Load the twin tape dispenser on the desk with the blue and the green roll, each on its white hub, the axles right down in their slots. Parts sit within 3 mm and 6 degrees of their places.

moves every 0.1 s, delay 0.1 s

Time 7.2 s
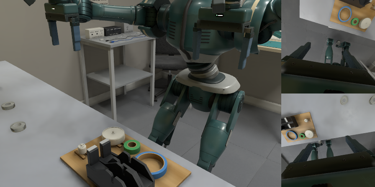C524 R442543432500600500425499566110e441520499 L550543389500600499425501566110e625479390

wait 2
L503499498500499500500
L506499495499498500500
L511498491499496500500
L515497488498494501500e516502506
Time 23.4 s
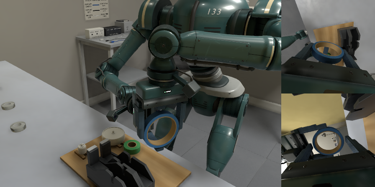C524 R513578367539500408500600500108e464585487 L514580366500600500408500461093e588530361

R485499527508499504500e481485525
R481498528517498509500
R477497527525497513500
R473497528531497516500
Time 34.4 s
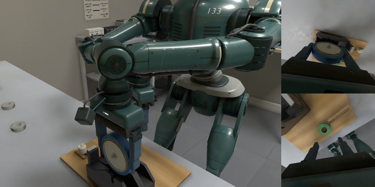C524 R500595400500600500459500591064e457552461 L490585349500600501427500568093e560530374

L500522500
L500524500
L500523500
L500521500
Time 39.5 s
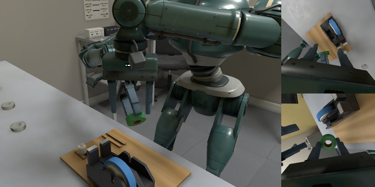C524 R498578379534556424478583551049e450565485 L497564364500600499400500500066e571521368

R505500475468501486500 L509500509500473499500
R505501480471501488500 L507500507500479499500
R504501484476501490500 L504500505500485500500
R502501490485501493500 L502500502500491500500
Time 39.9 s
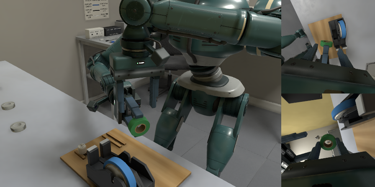C524 R501578369540512409495599511049e456576491 L500564367500600500406500466066e574521366

R498501495492501497500 L501500501
hold
hold
hold
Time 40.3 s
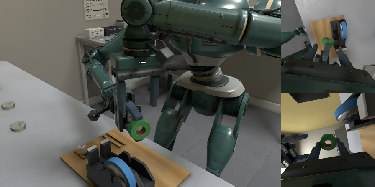C524 R501578367539500408500600500049e452570487 L501564368500600500408500461066e574521366

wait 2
L500505499
L501511498
R500500499 L502521496
L502528496
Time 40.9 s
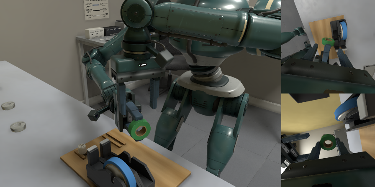C524 R501578367539500408499600500049e452570487 L501566367500600499408500461066e575522366

L501529498
L500525500
L500516500
L500509500
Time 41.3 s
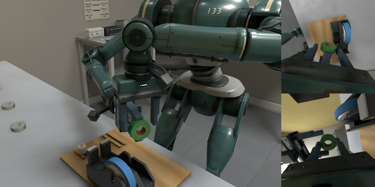C524 R501578367539500408499600500049e452570487 L501577366501600500408500461066e576528365

L500503500
hold
hold
L500500500501500500460
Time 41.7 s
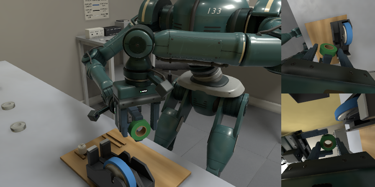C524 R501578367539500408499600500049e452570487 L501580366500600499408500461066e576529365

L500500500501500500460
L500500500500500500460
L500500500500500500460
L500500500500500500490
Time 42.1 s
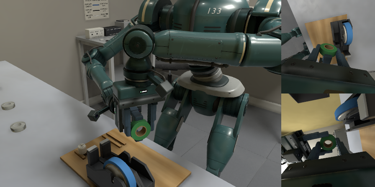C524 R501578367539500408499600500049e452570487 L501580366500600500408500461050e576529365

L500500500500500500490
L500500500500500500490
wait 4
R500500500500500499515
R500500500500500499513
R500500500500500500500
hold
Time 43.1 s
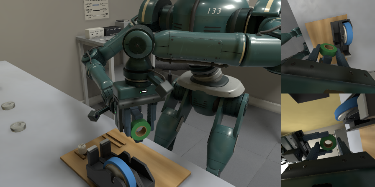C524 R501578367539500408500600500061e452570487 L501580366500600500408501461049e576529365

R499500503
R497500508
R492500516501500500500
R489500523502500501500
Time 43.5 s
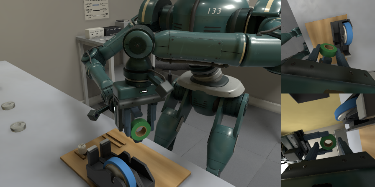C524 R500578368539500408500600500062e452569488 L501580366500600500408500461049e576529365

R485499523507500502500
R483498518513500505500
R480497514519501507500
R473498513527501510500
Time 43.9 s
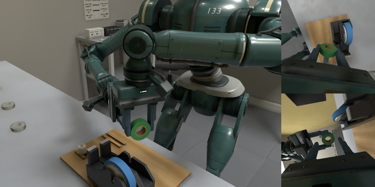C524 R494578377539511409496599510062e449569498 L501580366500600500408500461049e576529365

R465497512533502513468
R461499512536502515500
R461504512538502515500
R460513512538502514500
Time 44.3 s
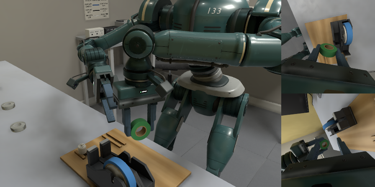C524 R481577383531555422481584552052e444559496 L501580366500600500408500461049e576529365

R461522512538501514500
R464532511538501514500
R468537509537502514500
R476538506532502512500
